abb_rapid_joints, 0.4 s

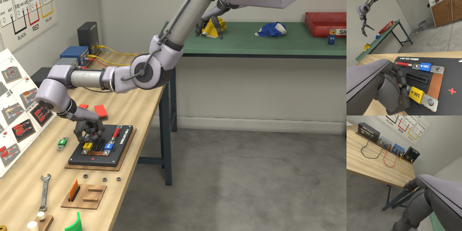R joints -26 60 114 34 -44 31, 408 -474 183, 0 0 -100, 100 0 0, 96, tips 15 -12 123, 26 105 124, 5 106 125, -16 106 122, -40 102 103. L joints 23 16 61 49 -98 -111, 451 320 31, 1 1 -100, 24 97 1, 1, tips 16 -34 107, 22 -57 109, 5 -44 70, -11 -40 62, -27 -38 56. Torso joints 638. Base. Camera -372 1160 704, 46 -76 -46, -86 -50 -3
T_ROB_R: MoveAbsJ [-26.2,60.2,114.3,34.3,-43.9,31.0], vmax, fine, tool0;
T_ROB_R: g_MoveTo 96.0;
T_ROB_R: Set_thumb [15.0,-12.1,123.1];
T_ROB_R: Set_index [25.9,105.4,124.4];
T_ROB_R: Set_middle [5.0,106.3,125.3];
T_ROB_R: Set_ring [-16.1,106.2,121.7];
T_ROB_R: Set_little [-39.7,102.0,103.2];
T_ROB_L: MoveAbsJ [23.2,15.9,60.7,48.8,-98.3,-110.7], vmax, fine, tool0;
T_ROB_L: g_MoveTo 1.0;
T_ROB_L: Set_thumb [15.8,-34.5,107.3];
T_ROB_L: Set_index [21.8,-57.3,109.0];
T_ROB_L: Set_middle [5.0,-43.7,70.4];
T_ROB_L: Set_ring [-11.4,-40.4,62.5];
T_ROB_L: Set_little [-27.2,-37.9,56.3];
Set_torso [638.5];
Set_base [0.0,0.0,0.0];

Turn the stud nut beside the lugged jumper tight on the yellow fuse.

T_ROB_R: MoveAbsJ [-26.4,60.5,114.4,34.4,-43.7,31.3], vmax, fine, tool0;
T_ROB_L: MoveAbsJ [36.8,7.3,37.1,21.9,-107.8,-153.9], vmax, fine, tool0;
T_ROB_L: g_MoveTo 0.0;
T_ROB_L: Set_thumb [14.8,-38.5,107.3];
T_ROB_L: Set_index [21.7,-52.8,107.8];
T_ROB_L: Set_middle [5.0,-43.7,69.3];
T_ROB_L: Set_ring [-11.4,-40.4,61.5];
T_ROB_L: Set_little [-27.1,-37.9,56.2];
Set_base [0.1,0.0,0.0];
